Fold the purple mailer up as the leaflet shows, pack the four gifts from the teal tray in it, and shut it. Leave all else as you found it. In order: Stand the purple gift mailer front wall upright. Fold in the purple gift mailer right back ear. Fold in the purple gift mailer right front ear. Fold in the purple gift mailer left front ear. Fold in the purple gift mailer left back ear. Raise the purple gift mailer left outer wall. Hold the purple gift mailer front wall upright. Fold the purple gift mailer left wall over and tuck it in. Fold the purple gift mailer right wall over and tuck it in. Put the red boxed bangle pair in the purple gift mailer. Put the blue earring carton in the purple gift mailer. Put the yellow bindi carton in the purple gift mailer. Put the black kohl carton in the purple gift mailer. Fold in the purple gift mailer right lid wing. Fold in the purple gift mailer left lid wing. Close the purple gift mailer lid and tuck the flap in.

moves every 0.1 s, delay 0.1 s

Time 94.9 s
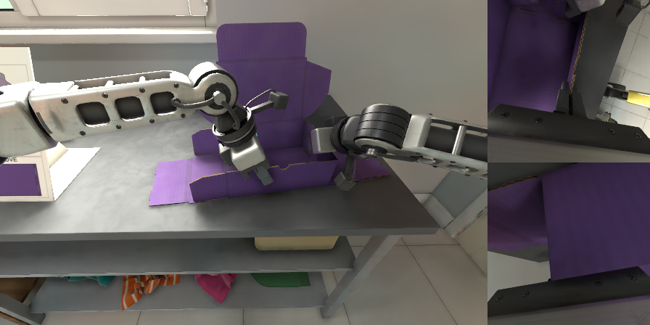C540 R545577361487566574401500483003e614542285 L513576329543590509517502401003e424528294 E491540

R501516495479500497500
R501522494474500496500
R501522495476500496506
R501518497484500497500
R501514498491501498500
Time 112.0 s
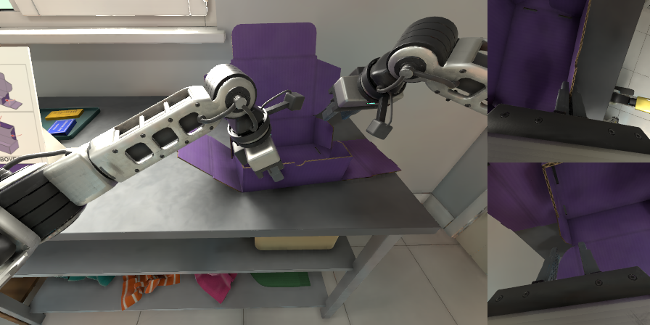C540 R550559363490577563401500484036e613535288 L515577332543590510515504401003e432552293 E491540

R483508493500501500500 L482502495e487507495
R491505496 L490501497499500500500
hold
hold
hold
R501524501507501501504
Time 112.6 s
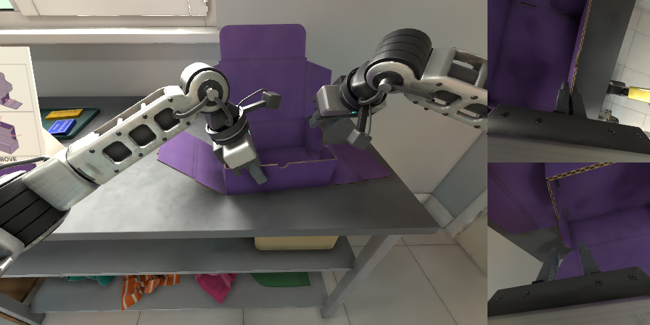C540 R545561361490577563401500485036e611535290 L510577330543590507514501401003e429554292 E491540

R501544501513502502500
R501539499511501502500
R500522499507500501500
R499510499
R500503500500500500460
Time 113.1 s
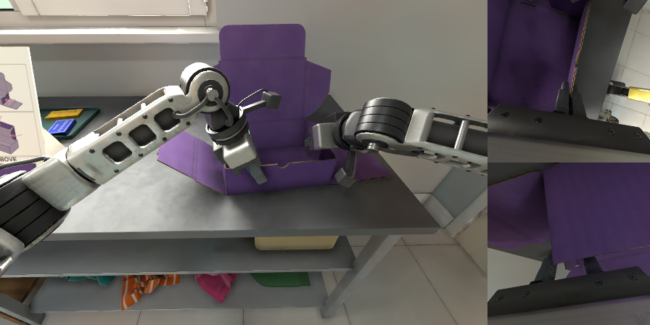C540 R546576361490566575401500487040e614542285 L510577330543590507514501401003e429554292 E491540

R500500500
hold
hold
hold
hold
R500508498490500499506e495495507
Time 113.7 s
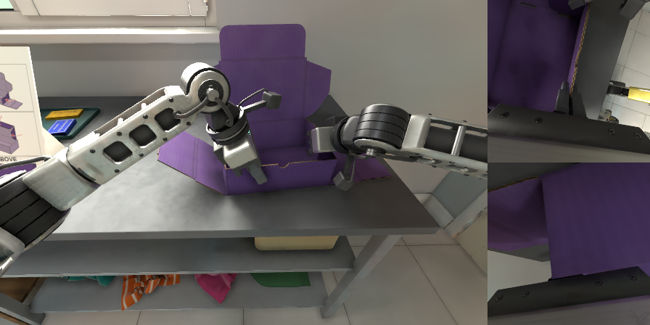C540 R546576361490566575401500487003e614542285 L510577330543590507514501401003e429554292 E491540

R500516495479500497500
R501522494474500496500
R501520496476501497500
R501519497482501498500
R501516498489501499500
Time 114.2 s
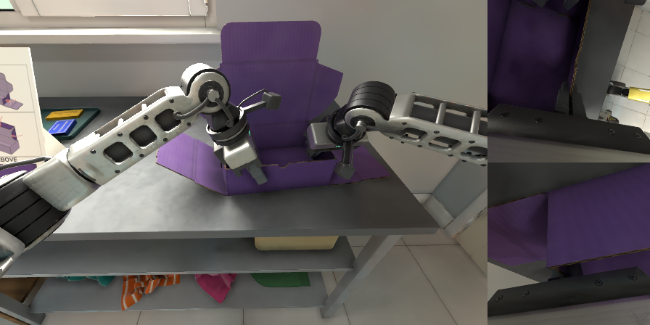C540 R545584358493588548401500486003e608541292 L510577331543590507514501401003e429554292 E491540

R501513498494501499500
hold
R501509499498500500506
hold
hold
